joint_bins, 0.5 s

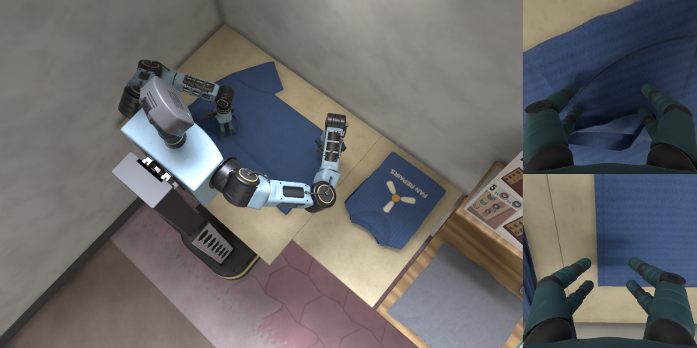R joints 42 44 -56 83 60 -86 -60, 487 -280 93, -6 0 -100, 0 100 0, 49, tips 18 -33 132, 19 33 131, -19 32 131, -19 -32 131. L joints 40 43 -82 104 57 -85 -52, 305 177 26, -24 11 -96, 42 91 0, 83, tips 19 50 131, 19 -49 131, -19 -50 131, -19 50 131. Torso joints 800. Base. Camera -104 -611 1700, 19 28 -94, 64 -76 -9

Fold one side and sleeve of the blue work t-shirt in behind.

128 128 128 128 128 128 128 114 128 128 128 128 128 128 128 128 128 128 128 128 136 109 132 102 133 124 118 192 128 128 128 128 128 128 128 128 128 128 128 128 128 128 128 128
